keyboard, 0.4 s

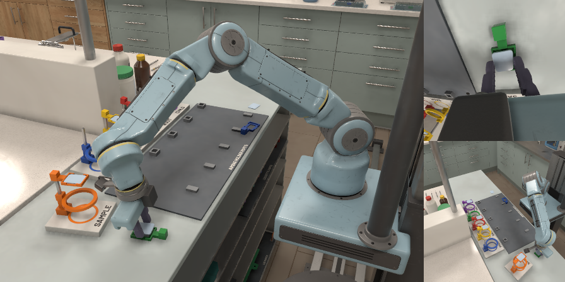R -159 601 664, 16 98 10, -24 13 -96, 30. Camera 1529, -1 51 86, 100 2 0

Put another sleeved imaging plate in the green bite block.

> a4 f4 w1 q1 j1 x2
